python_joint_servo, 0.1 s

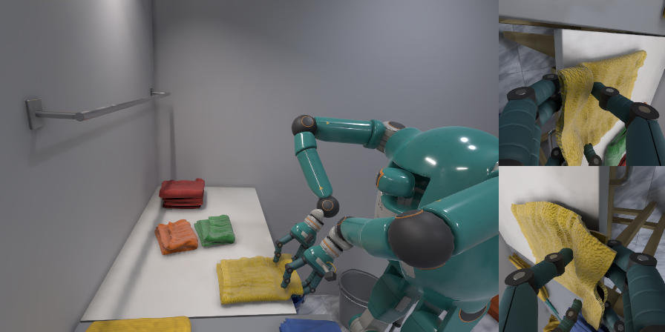R joints 103 32 -124 117 22 -60 -37, 452 -44 809, 63 17 -76, -78 5 -63, 17, tips 0 -18 146, 12 16 147, -12 15 147. L joints 84 38 -102 117 -153 80 115, 453 74 811, 64 2 -77, 77 -1 64, 16, tips 0 18 146, 12 -15 147, -12 -15 147. Torso joints 479. Base. Camera 676 698 1356, -13 -95 -29, -99 11 6
right.servo_j([1.795, 0.553, -2.170, 2.043, 0.377, -1.046, -0.637])
right.gripper.move(0.017)
right.move_thumb(0.000, -0.018, 0.146)
right.move_index(0.012, 0.016, 0.147)
right.move_middle(-0.012, 0.015, 0.147)
left.servo_j([1.462, 0.664, -1.774, 2.041, -2.677, 1.396, 2.009])
left.gripper.move(0.016)
left.move_thumb(0.000, 0.018, 0.146)
left.move_index(0.012, -0.015, 0.147)
left.move_middle(-0.012, -0.015, 0.147)
torso.move(0.479)
base.move(0.000, 0.000, 0.000)

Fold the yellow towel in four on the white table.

right.servo_j([1.788, 0.549, -2.170, 2.047, 0.372, -1.056, -0.632])
right.gripper.move(0.007)
right.move_thumb(0.000, -0.013, 0.146)
right.move_index(0.012, 0.011, 0.147)
right.move_middle(-0.012, 0.009, 0.147)
left.servo_j([1.457, 0.658, -1.777, 2.043, -2.684, 1.402, 2.014])
left.gripper.move(0.007)
left.move_thumb(0.000, 0.013, 0.146)
left.move_index(0.012, -0.010, 0.147)
left.move_middle(-0.012, -0.010, 0.147)
